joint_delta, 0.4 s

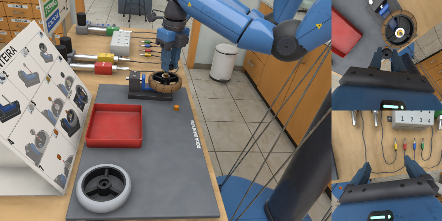R joints 29 1 112 0 -86 142, 474 -431 162, 40 -22 -89, 10 -96 28, 94. L joints -37 29 77 1 -106 163, 499 -102 163, 0 -1 -100, -81 -59 1, 28. Torso joints 830. Camera 617 652 532, -13 -80 -59, -99 9 10

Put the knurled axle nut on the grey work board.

R500500499500500500500 L555433506498560481472
